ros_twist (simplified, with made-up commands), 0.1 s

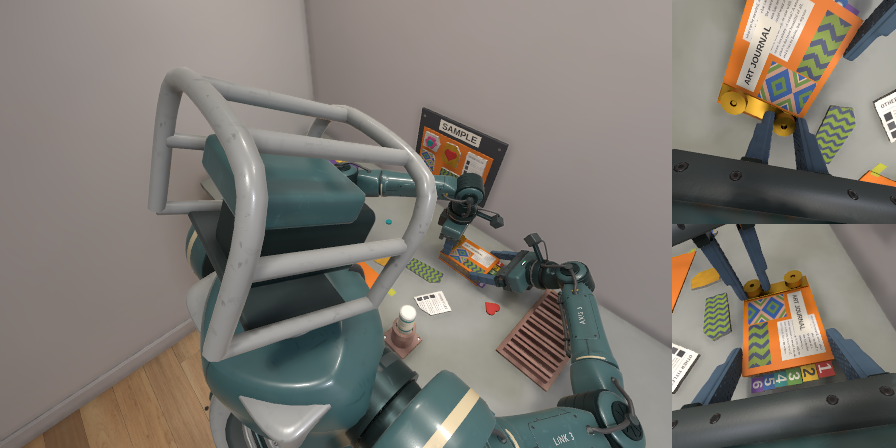R 564 -62 36, -1 82 -57, 100 1 -2, 92. L 535 36 50, -1 1 -100, -97 -23 1, 23. Base. Camera -54 -208 774, 42 53 -73, 75 -66 -4

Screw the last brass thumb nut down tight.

right_twist: {linear: {x: 0.000, y: 0.000, z: 0.000}, angular: {x: 0.00, y: 0.00, z: 0.00}}
right_gripper: {position: 0.086}
left_twist: {linear: {x: 0.011, y: -0.004, z: -0.003}, angular: {x: 0.03, y: 0.05, z: -2.06}}
left_gripper: {position: 0.020}
cmd_vel: {linear: {x: 0.000, y: 0.000}, angular: {z: 0.00}}
